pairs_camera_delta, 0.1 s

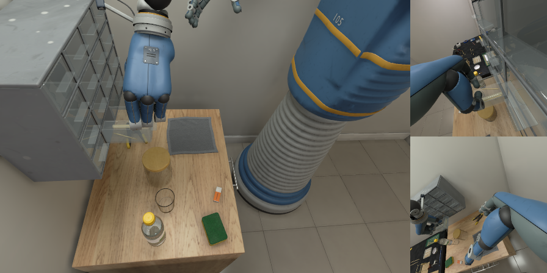R 28 -460 767, -11 99 -11, -93 -6 37, 154, tips 26 -17 196, 37 167 199, 7 168 200, -22 168 194. L -188 -51 586, -27 62 74, -17 -78 59, 2, tips 29 -54 176, 32 -95 179, 11 -70 119, -18 -65 105. Camera 1558, 8 -62 -78

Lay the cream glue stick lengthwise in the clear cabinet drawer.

R: rotation rx=+0.0 ry=-0.1 rz=+0.0 | L: position x=+0 y=+0 z=+0 grip=+1 thumb thumb_x=+0 thumb_y=+0 thumb_z=+1 index index_x=+0 index_y=+0 index_z=+0 middle middle_x=+0 middle_y=+0 middle_z=+0 ring ring_x=+0 ring_y=+0 ring_z=+2
